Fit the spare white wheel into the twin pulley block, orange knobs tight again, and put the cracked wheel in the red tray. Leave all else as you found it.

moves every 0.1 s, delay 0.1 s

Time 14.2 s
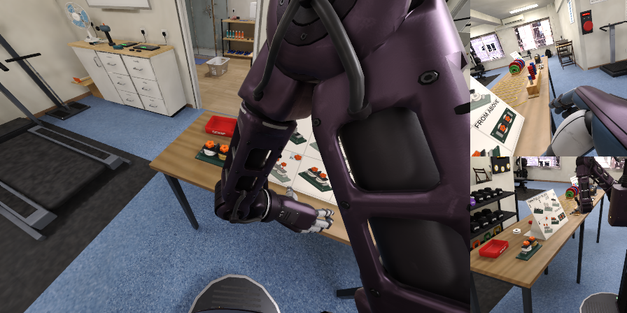C547 R542587294559556557572494431081t513490603i518589604m503590605r489590602l476588586e518504287

hold
B502503500
B507511500
R498500500 B513523500
R496500502 B520535500
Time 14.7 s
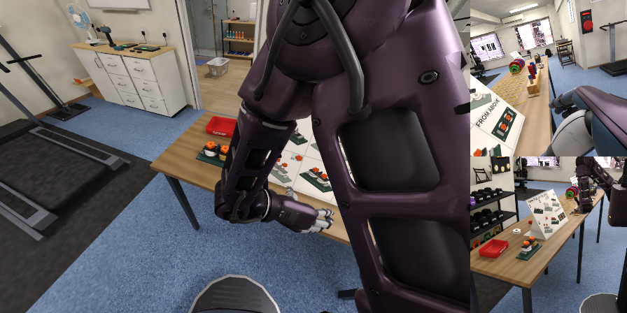C547 R542587294559557557572495431081t513490603i518589604m503590605r489590602l476588586e516504288

B525544499
B530551499
B532556499
B533556500
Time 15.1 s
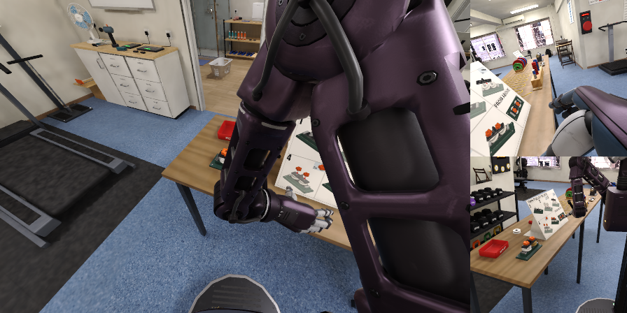C547 R542587294559556557572494431081t513490603i518589604m503590605r489590602l476588586e518504287

B532556500
B530552500
B526546499
B522538499
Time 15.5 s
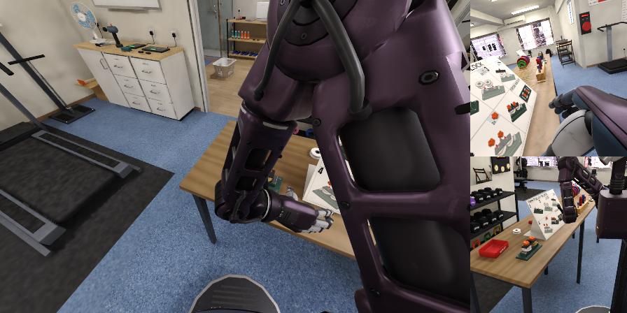C547 R542587294560556557572494431081t513490603i518589604m503590605r489590602l476588586e519504286

B516527500
B510516500
hold
hold
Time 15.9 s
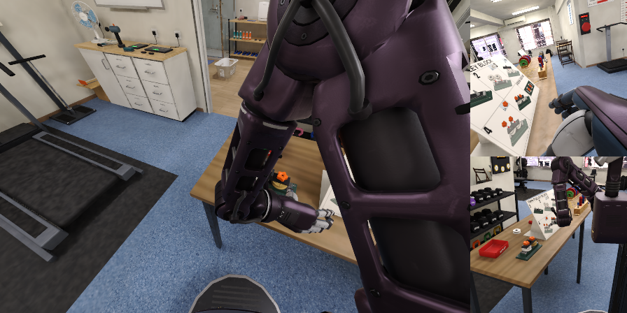C547 R543587294560556557572494431081t513490603i518589604m503590605r489590602l476588586e519504286

hold
hold
hold
hold
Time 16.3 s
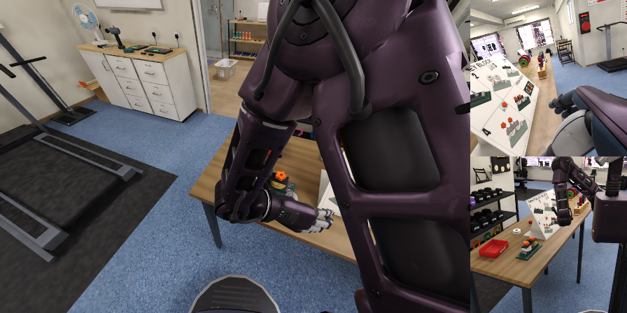C547 R542587294559557557572494431081t513490603i518589604m503590605r489590602l476588586e518504287

Rr500499500
Ri501500500m501500500r500485501l500495502
Ri502500500r501459492l502472506
Rm502500500r502447467l506450491
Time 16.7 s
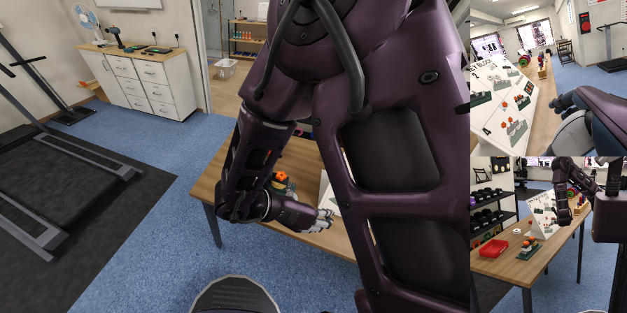C547 R542587294559557557572494431081t513490603i519589604m504590605r490573603l477579589e518504287

Rr502462457l506452467
Rr501485465l502473461
Rr501498484l501494473
Rr500499494l501500491
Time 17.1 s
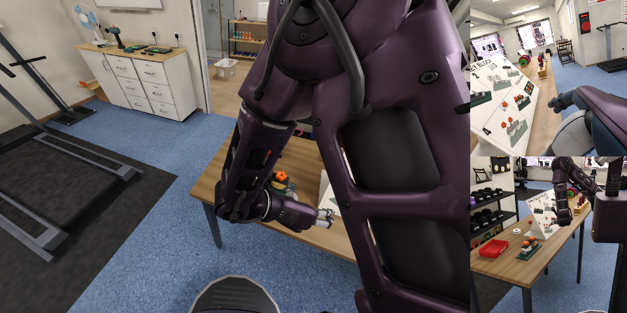C547 R542587294559557557572494431081t513489603i520589604m505590605r491534560l482532554e518504287

Rt500504501i500495501m500495500r500499496l501500496
R499500503497495499500t500512501i500485501m500488500r500500497
R499501507494490499500t500511501m500488500
R500502510491486499500t500513500i500489500m500488500e500500500
